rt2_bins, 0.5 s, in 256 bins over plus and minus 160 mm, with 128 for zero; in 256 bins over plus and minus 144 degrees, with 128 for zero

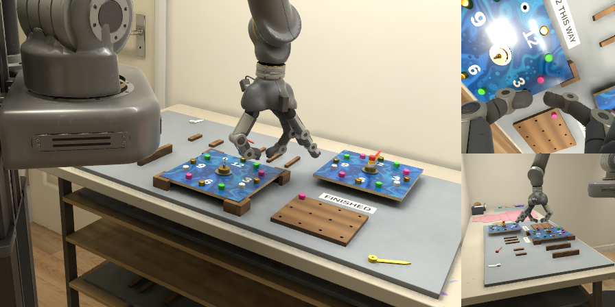R 428 226 87, 0 0 -100, 98 22 0, 14, tips 0 -20 157, 30 124 157, 0 18 160, -30 117 164. Base. Camera 70 -727 487, 27 89 -36, 96 -26 6

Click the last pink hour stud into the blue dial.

0 177 67 107 128 128 103 231 128 128 128 128 128 128 128 128 128 128 133 124 128 128 128
